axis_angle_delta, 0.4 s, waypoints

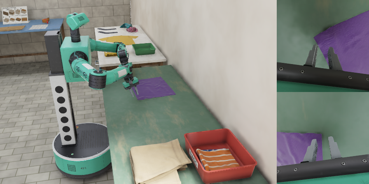R 469 -314 59, 29 1 -96, -93 -24 -28, 28. L 454 32 55, 20 -13 -97, 90 -37 24, 26. Base. Camera 287 -2092 968, 10 89 -45, 99 -13 -3

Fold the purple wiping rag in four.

right position: 5.2 1.1 4.5; rotation: 0.02 0.95 -0.30 10.0; gripper: 3.4
left position: 3.8 0.9 5.4; rotation: 0.18 0.49 0.85 14.3; gripper: 3.5
base: 0.0 0.0 0.0
